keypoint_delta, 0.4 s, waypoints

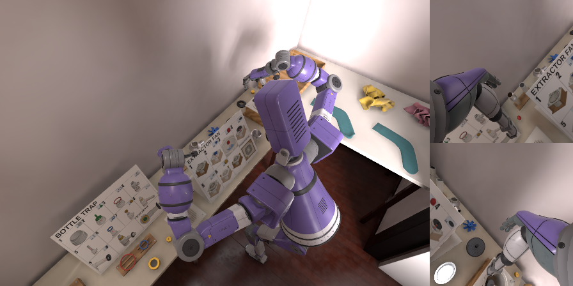R 190 920 979, 0 100 0, -93 0 38, 89, tips 15 -6 124, 23 96 126, 6 100 125, -10 41 66. L -198 915 529, 0 100 0, 52 0 -85, 96, tips 15 12 123, 21 -106 124, 4 -106 125, -13 -107 122. Base. Camera 2097, -2 82 57, 100 2 0

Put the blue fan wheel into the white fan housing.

R449535488472501529530501469t500521500i501485500m500480500r500500501 L500500500 B500500500
